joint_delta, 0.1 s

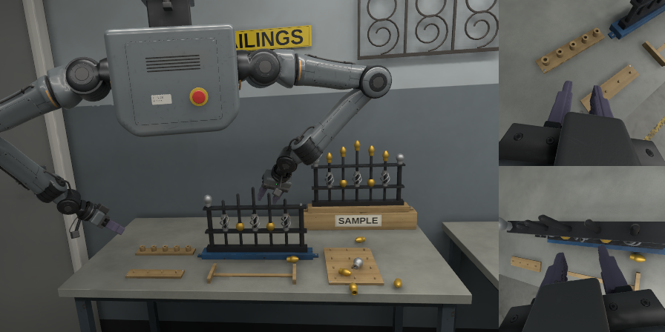R joints -6 86 -82 138 35 -27 70, 211 -269 1024, 55 29 -79, 4 -95 -32, 48. L joints -17 74 -44 108 -7 8 31, 277 289 938, 37 -61 -70, -86 -51 0, 29. Torso joints 638. Base. Camera -1088 -66 1468, 97 -11 -24, -12 -99 -6

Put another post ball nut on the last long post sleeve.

R528619532482325576741500 L500500500500500499500500 B500500500
